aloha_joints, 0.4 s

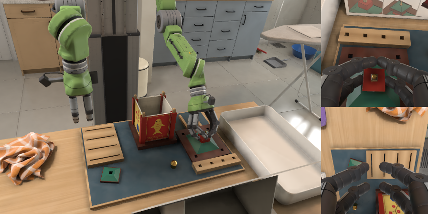R joints 3 12 53 38 133 130 -50, 590 -222 213, 0 0 -100, -100 -1 0, 15, tips 18 -15 146, 18 15 146, -18 15 146, -18 -15 146. L joints -1 -9 38 54 10 -50 108, 630 197 70, 64 3 -77, 4 -100 0, 0, tips 18 10 142, 18 -4 140, -18 -23 146, -18 23 146. Torso joints 847. Base. Camera 1200 -234 679, -75 31 -59, 33 94 8
[-0.020, -0.150, 0.661, 0.934, 0.172, -0.876, 1.889, 0.00, 0.018, 0.010, 0.142, 0.018, -0.004, 0.140, -0.018, -0.023, 0.146, -0.018, 0.023, 0.146, 0.049, 0.207, 0.933, 0.660, 2.329, 2.262, -0.878, 0.12, 0.018, -0.015, 0.146, 0.018, 0.015, 0.146, -0.018, 0.015, 0.146, -0.018, -0.015, 0.146, 0.847, 0.000, 0.000, 0.000]

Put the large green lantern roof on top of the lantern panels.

[-0.020, -0.155, 0.668, 0.940, 0.175, -0.885, 1.890, 0.06, 0.018, 0.014, 0.143, 0.018, -0.010, 0.142, -0.018, -0.007, 0.141, -0.018, 0.008, 0.141, 0.049, 0.207, 0.934, 0.661, 2.329, 2.262, -0.878, 0.12, 0.018, -0.014, 0.146, 0.018, 0.015, 0.146, -0.018, 0.015, 0.146, -0.018, -0.015, 0.146, 0.848, 0.000, 0.000, 0.000]
